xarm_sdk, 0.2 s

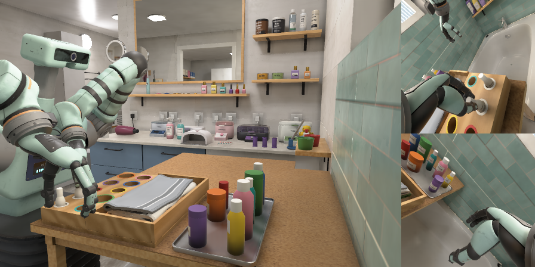R 530 -338 142, 0 0 -100, 100 0 0, 66, tips 13 0 104, 18 78 105, 3 78 105. L 318 -101 82, 2 -2 -100, -87 50 -3, 6, tips 12 -30 105, 17 -49 105, 4 -48 105. Base. Camera 859 -653 307, -33 93 -14, 94 33 0
right.set_servo_cartesian([530.0, -337.9, 141.7, 179.8, 0.0, 89.9])
right.set_gripper_position(698)
right.move_thumb(12.7, -0.5, 104.3)
right.move_index(17.8, 78.3, 105.2)
right.move_middle(3.3, 78.4, 105.4)
left.set_servo_cartesian([318.4, -100.7, 81.8, -178.4, -0.5, -120.1])
left.set_gripper_position(58)
left.move_thumb(11.7, -30.0, 104.7)
left.move_index(17.2, -48.7, 105.4)
left.move_middle(3.5, -47.6, 105.1)
base.move(0.0, 0.0, 0.0)

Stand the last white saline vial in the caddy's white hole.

right.set_servo_cartesian([529.8, -337.9, 141.8, 179.8, 0.0, 89.9])
right.set_gripper_position(695)
right.move_thumb(12.8, -0.4, 104.3)
right.move_index(17.8, 77.8, 105.1)
right.move_middle(3.3, 77.7, 105.3)
left.set_servo_cartesian([319.0, -100.8, 80.0, -178.4, -0.5, -120.1])
left.set_gripper_position(0)
left.move_thumb(13.3, -44.3, 99.7)
left.move_index(16.6, -38.0, 101.1)
left.move_middle(3.5, -43.2, 103.1)
base.move(0.1, -0.3, 0.0)
